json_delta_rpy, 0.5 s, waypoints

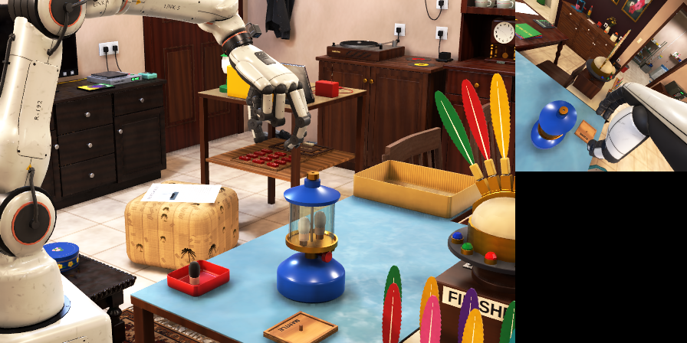R 623 4 1158, 0 0 -100, 31 -95 0, 62, tips 21 25 177, 34 108 178, 9 108 178, -14 57 94, -30 56 84. Camera -313 -1223 1549, 56 77 -29, 81 -59 0

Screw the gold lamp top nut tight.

{"arm": {"position": {"x": -27.5, "y": -0.2, "z": 5.7}, "rotation": {"roll": -0.1, "pitch": 0.5, "yaw": 5.7}, "grip": 0.45, "thumb": {"thumb_x": 0.3, "thumb_y": 1.0, "thumb_z": 0.0}, "index": {"index_x": 0.1, "index_y": 0.3, "index_z": -0.2}, "middle": {"middle_x": 0.0, "middle_y": 0.1, "middle_z": 0.0}, "ring": {"ring_x": -0.1, "ring_y": 0.2, "ring_z": -0.1}, "little": {"little_x": 0.8, "little_y": -0.9, "little_z": 0.7}}}
